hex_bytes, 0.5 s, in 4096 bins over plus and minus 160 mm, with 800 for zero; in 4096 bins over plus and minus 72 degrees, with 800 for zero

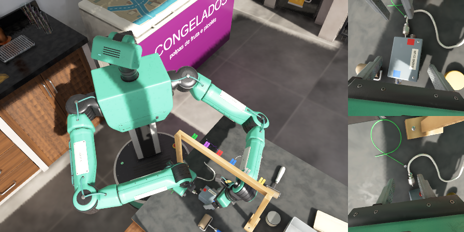R -7 1196 480, 11 99 12, 64 -16 76, 51. L 108 1203 434, -52 84 16, 62 25 74, 103. Base. Camera 2047, -5 80 60, 100 6 0

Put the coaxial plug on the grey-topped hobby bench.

8566D949566C8037F956E945A8E5D295E8028C909C800800800
